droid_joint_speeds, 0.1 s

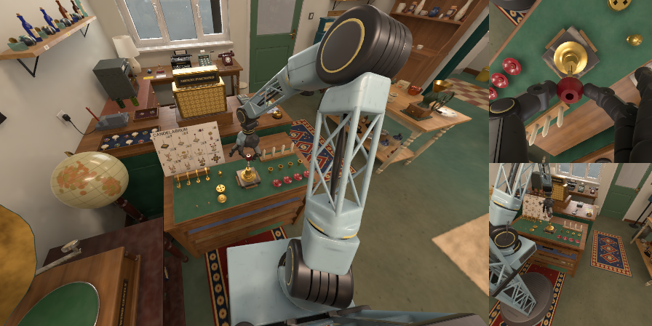R joints 19 30 34 113 -25 45 -26, 649 82 232, 0 -1 -100, 57 82 -1, 36, tips 0 -32 176, 30 99 175, 0 28 177, -30 99 175. Torso joints 536. Base. Head -8 49. Camera 17 193 909, 65 -9 -75, -14 -99 0

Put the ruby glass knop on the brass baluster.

[-0.04, 0.07, -0.05, 0.01, -0.05, -0.07, 0.04, 0.86, 0.000, 0.000, 0.000, 0.000, 0.000, 0.000, 0.000, 0.000, 0.000, 0.000, 0.000, 0.000, -0.001, 0.000, 0.000, 0.00, 0.00, 0.00]
